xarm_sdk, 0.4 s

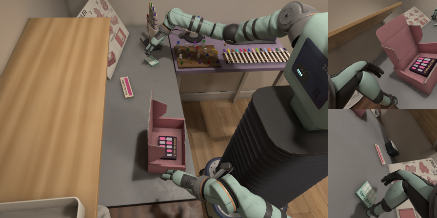R 524 -530 73, 12 -18 -98, 84 54 0, 70, tips 12 -2 105, 18 81 106, 4 81 105. L 515 200 138, 6 -30 -95, -90 39 -18, 62, tips 13 -2 105, 17 -77 106, 4 -76 105. Base. Camera 625 476 837, -11 -62 -77, -99 11 5
right.set_servo_cartesian([524.1, -530.1, 72.7, 180.0, 12.2, 123.0])
right.set_gripper_position(741)
right.move_thumb(12.5, -1.9, 104.8)
right.move_index(17.7, 81.2, 105.6)
right.move_middle(3.5, 80.7, 105.3)
left.set_servo_cartesian([515.5, 199.7, 137.6, -169.2, -14.6, -115.9])
left.set_gripper_position(651)
left.move_thumb(13.0, -2.2, 104.6)
left.move_index(17.5, -77.0, 105.5)
left.move_middle(3.6, -76.0, 104.8)
base.move(0.0, 0.0, 0.0)

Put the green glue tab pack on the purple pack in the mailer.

right.set_servo_cartesian([531.9, -531.8, 50.2, 180.0, 12.2, 122.9])
right.set_gripper_position(736)
right.move_thumb(12.6, -1.9, 105.0)
right.move_index(18.5, 80.5, 105.6)
right.move_middle(3.5, 80.8, 105.3)
left.set_servo_cartesian([515.2, 199.3, 137.8, -169.2, -14.7, -115.9])
left.set_gripper_position(654)
left.move_thumb(13.1, -2.7, 104.5)
left.move_index(17.4, -77.2, 105.5)
left.move_middle(3.6, -75.3, 104.9)
